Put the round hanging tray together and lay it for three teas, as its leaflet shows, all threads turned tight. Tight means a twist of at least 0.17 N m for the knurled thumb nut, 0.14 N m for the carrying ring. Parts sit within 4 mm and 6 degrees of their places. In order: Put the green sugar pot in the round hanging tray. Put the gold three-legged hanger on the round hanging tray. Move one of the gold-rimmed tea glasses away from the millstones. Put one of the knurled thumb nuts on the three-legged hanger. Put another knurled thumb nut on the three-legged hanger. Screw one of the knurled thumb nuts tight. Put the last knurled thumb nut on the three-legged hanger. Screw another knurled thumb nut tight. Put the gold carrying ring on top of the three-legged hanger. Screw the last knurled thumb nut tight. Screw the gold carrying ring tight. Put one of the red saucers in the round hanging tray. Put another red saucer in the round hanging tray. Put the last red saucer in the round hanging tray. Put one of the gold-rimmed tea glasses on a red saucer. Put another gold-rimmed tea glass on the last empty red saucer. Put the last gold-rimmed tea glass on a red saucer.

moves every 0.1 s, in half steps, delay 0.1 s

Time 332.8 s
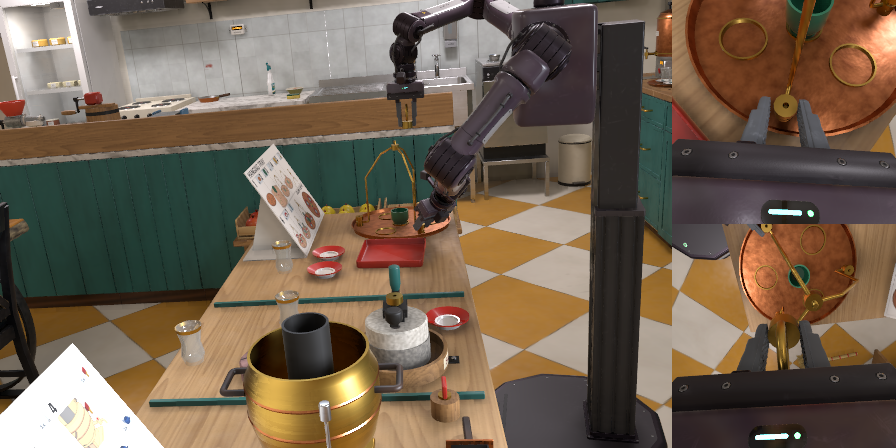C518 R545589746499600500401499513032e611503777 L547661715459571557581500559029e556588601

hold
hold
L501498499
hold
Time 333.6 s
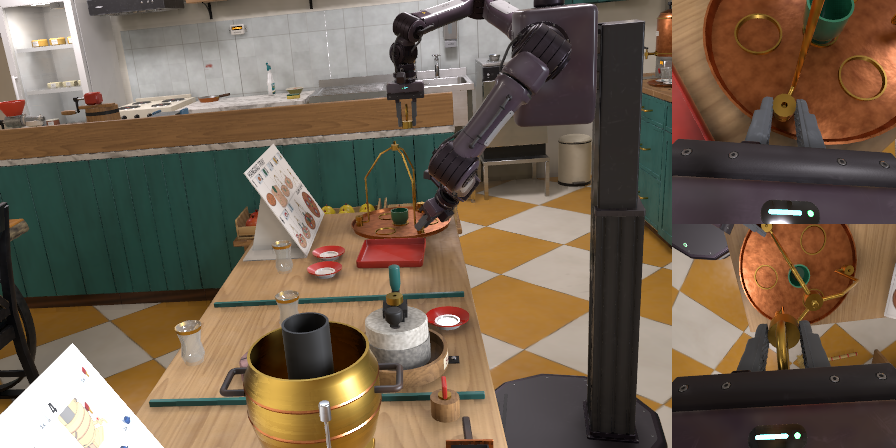C518 R545589746499600500401499513032e611503777 L547661715454571553576500566023e557589603

L501498499500590500500
L501498499500596500500
L503498497500598500500
L503498497499598501500
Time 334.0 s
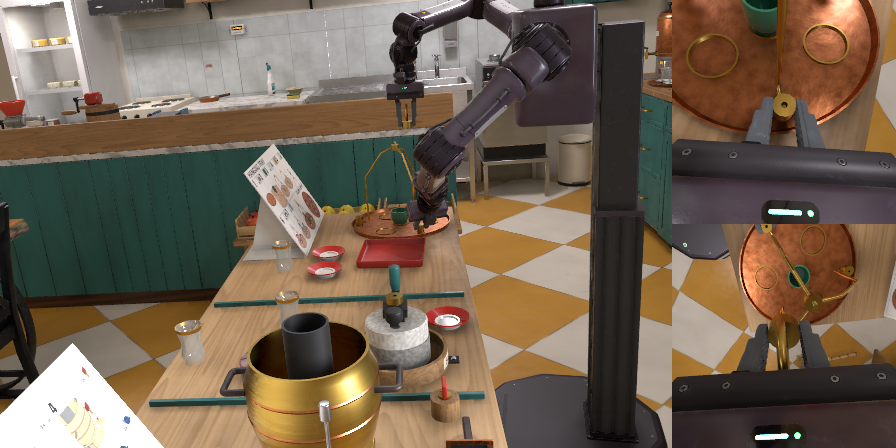C518 R545589746499600500401499513032e611503777 L548661715495571571600500507023e547579597

L503500497499596501500
L503498497499582501500
L501498496499562501510
L500498497500534503506
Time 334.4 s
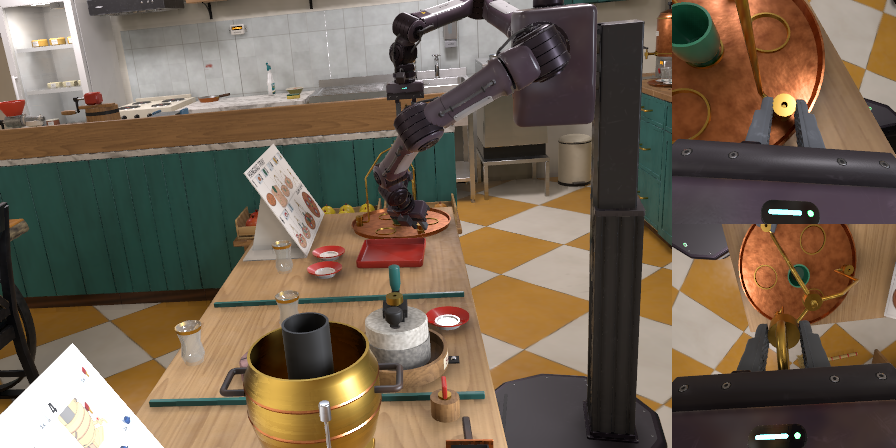C518 R545589746499600500401499513032e611503777 L548661715542570557581499441023e540567615

hold
hold
hold
L501498499
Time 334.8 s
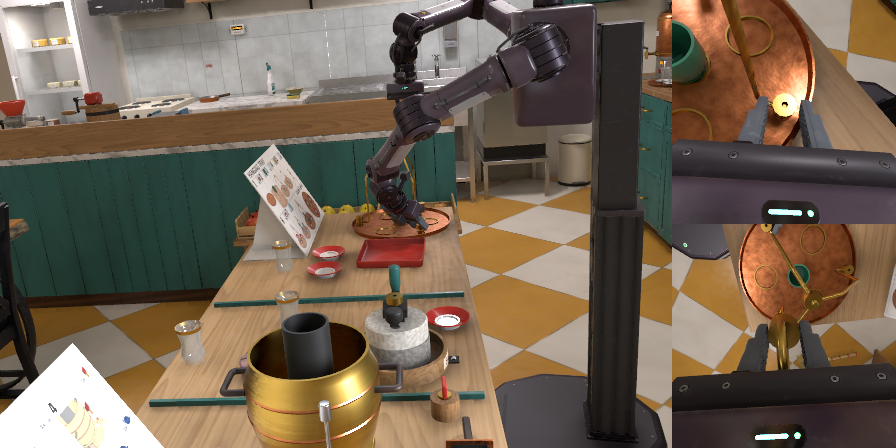C518 R545589746499600500401499513032e611503777 L548661715550571550571500430033e541564623

hold
hold
hold
hold
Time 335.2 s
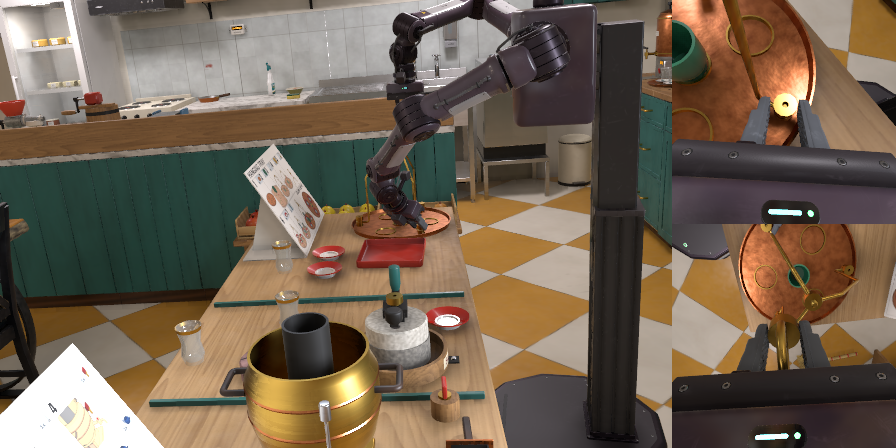C518 R545589746499600500401499513032e611503777 L548661715549571550571500430029e541564623

hold
L503498497500476500500
L504500498501450499500
L503500497501428499500
L499496499500412500500
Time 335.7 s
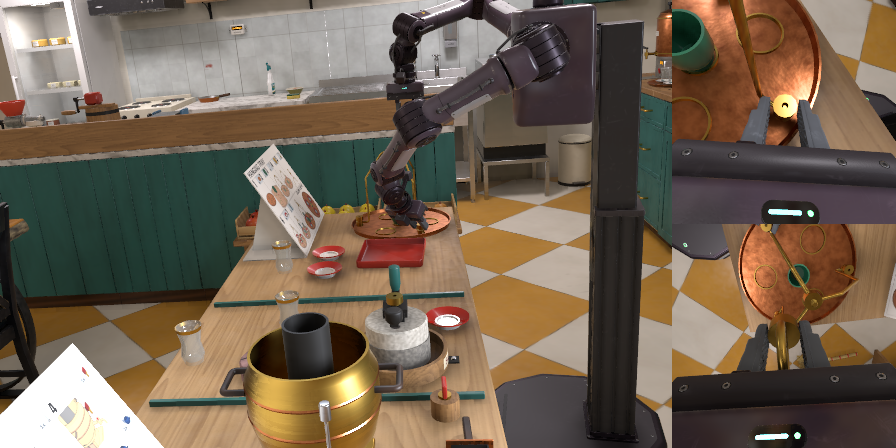C518 R545589746499600500401499513032e611503777 L548661715540571558583500444029e541568614

L499496499500406500500
L500498500501408501500
L500498500501420501500
L500498497500438500484
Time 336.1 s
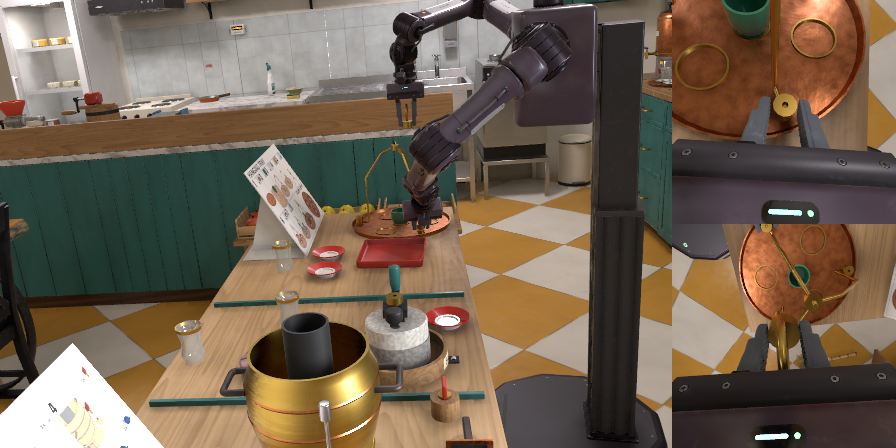C518 R545589746499600500401499513032e611503777 L548661715494571570600500508029e548579597

L500500497500466500500
L501500499
hold
hold
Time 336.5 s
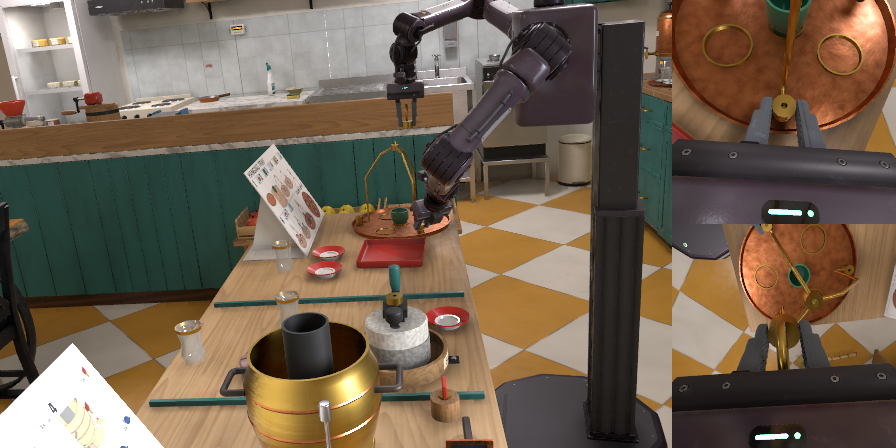C518 R545589746499600500401499513032e611503777 L547661715475571566593499537025e553585596

L501500499500514500500
L501500499500530500500
L501500499501536501500
L501500499501534501500
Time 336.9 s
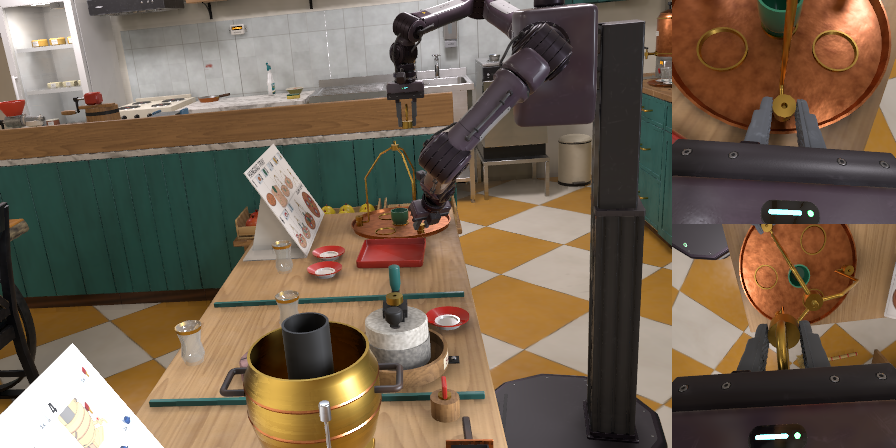C518 R545589746499600500401499513032e611503777 L547661715482571568596499526024e551583596

L501500499499532501500
L503500497499530501500
L503500497500536500500
L503498497500544500500
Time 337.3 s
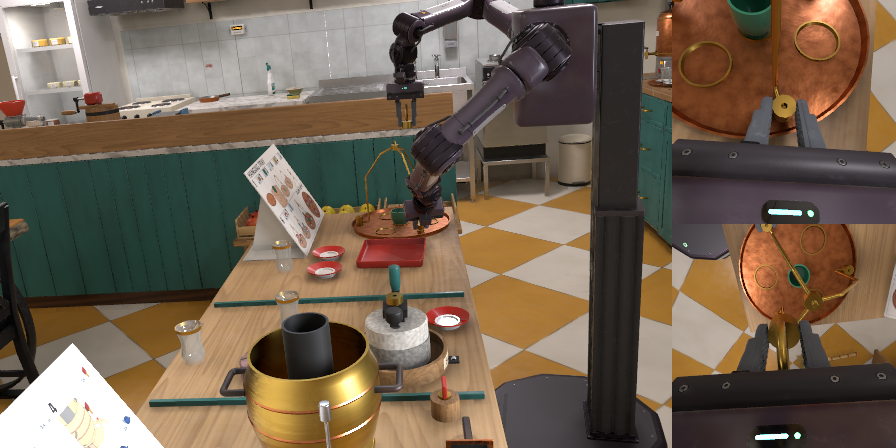C518 R545589746499600500401499513032e611503777 L548661715499571571600500502024e547578597

L501498499500546500500
L503498500500544500500
L503498500500538500500
L503498500500530500500
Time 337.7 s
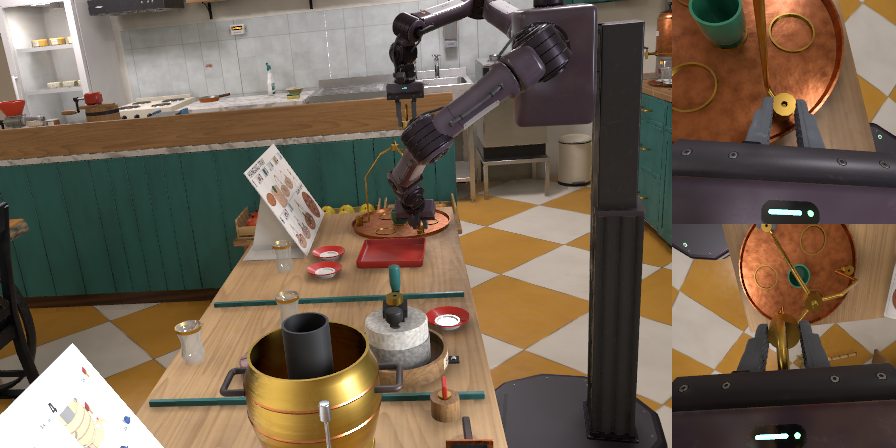C518 R545589746499600500401499513032e611503777 L548661715522571567595499470023e543573603

L503498500501518501500
hold
hold
L503498500501514501500
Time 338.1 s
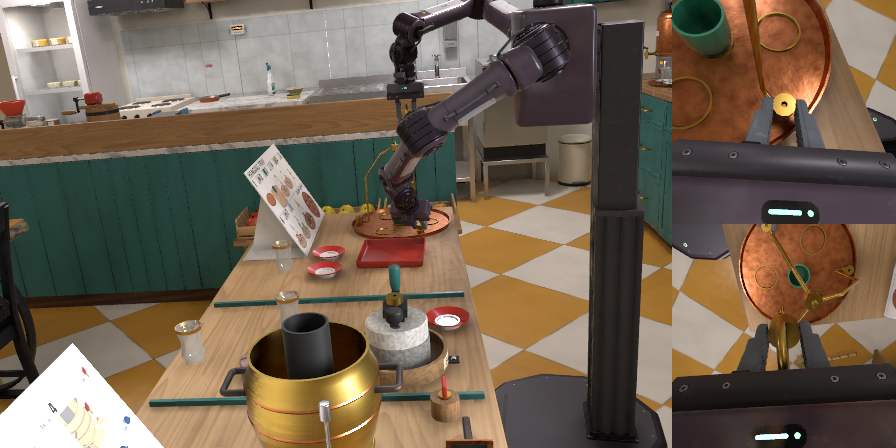C518 R545589746499600500401499513032e611503777 L548661715531571564590499457023e542570608

L503500503501526501500
L506500503500536503500
L504500501500542503500
L504500501501538501500
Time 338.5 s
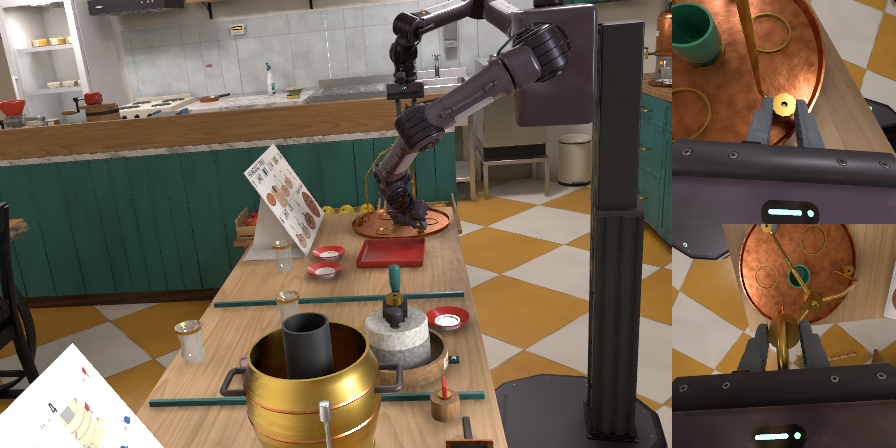C518 R545589746499600500401499513032e611503777 L548661715540571558582500443023e541568614

L503500500501530501510
L503500500500518503505
hold
hold
